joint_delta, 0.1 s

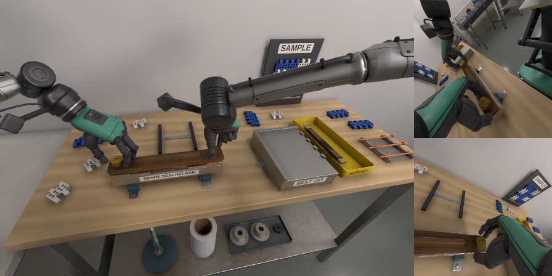R joints 126 35 -121 114 69 -76 107, 515 -122 948, -1 1 -100, 89 -45 -1, 39, tips 15 20 125, 24 74 126, 6 73 125, -10 41 63, -22 40 56. L joints 101 45 -95 84 125 -72 -70, 518 133 946, 2 1 -100, 21 98 2, 39, tips 15 -20 124, 24 -74 125, 6 -74 125, -10 -41 62, -21 -40 57. Torso joints 233. Base. Head -12 31. Camera 148 -17 1295, 76 -17 -63, -20 -98 3

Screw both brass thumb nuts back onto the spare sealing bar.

R512597483540466670236499t500500500m500500499r500500501l500500502 L540586453643397678812499t500500500i500501500m500500500r500500502l500500501 B500500500
